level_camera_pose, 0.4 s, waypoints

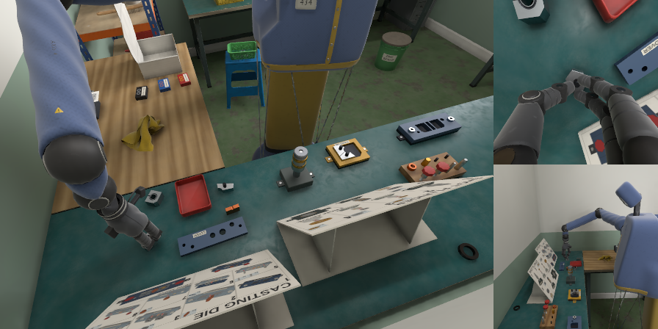R -327 678 259, 0 100 0, 91 0 -41, 1, tips 0 -13 176, 15 13 179, -15 8 177. Base. Camera 721, -4 80 60, 100 5 0
R418670315500600500591500459001t500500500i500500500m500500500 B500500500

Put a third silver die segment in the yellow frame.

R418667315500600500591500459000t500511495i500488496m500495498
